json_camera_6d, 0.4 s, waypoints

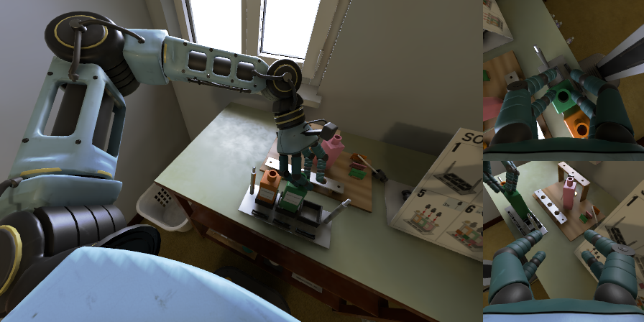R 425 86 261, -35 -12 93, 89 -36 29, 60, tips 19 -38 131, 19 38 131, -19 38 131, -19 -38 131. L 153 42 382, 36 89 29, -81 45 -38, 19, tips 19 18 131, 19 -17 131, -19 -18 131, -19 18 131. Base. Camera 508, 0 -64 -77
{"right": {"position": [0.425, 0.086, 0.261], "rotation": [-0.296, -0.928, -0.228, 0.887, -0.355, 0.294], "gripper": 0.060, "thumb": [0.019, -0.038, 0.131], "index": [0.019, 0.038, 0.131], "middle": [-0.019, 0.038, 0.131], "ring": [-0.019, -0.038, 0.131]}, "left": {"position": [0.153, 0.042, 0.382], "rotation": [0.462, 0.094, -0.882, -0.808, 0.454, -0.375], "gripper": 0.019, "thumb": [0.019, 0.018, 0.131], "index": [0.019, -0.017, 0.131], "middle": [-0.019, -0.018, 0.131], "ring": [-0.019, 0.018, 0.131]}, "base": [0.000, 0.000, 0.000]}

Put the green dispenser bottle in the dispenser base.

{"right": {"position": [0.425, 0.086, 0.261], "rotation": [-0.296, -0.928, -0.228, 0.887, -0.355, 0.293], "gripper": 0.060, "thumb": [0.019, -0.038, 0.131], "index": [0.019, 0.038, 0.131], "middle": [-0.019, 0.038, 0.131], "ring": [-0.019, -0.038, 0.131]}, "left": {"position": [0.153, 0.059, 0.402], "rotation": [0.464, 0.095, -0.881, -0.807, 0.454, -0.377], "gripper": 0.019, "thumb": [0.019, 0.018, 0.131], "index": [0.019, -0.017, 0.131], "middle": [-0.019, -0.010, 0.129], "ring": [-0.019, 0.011, 0.129]}, "base": [0.000, 0.000, 0.000]}
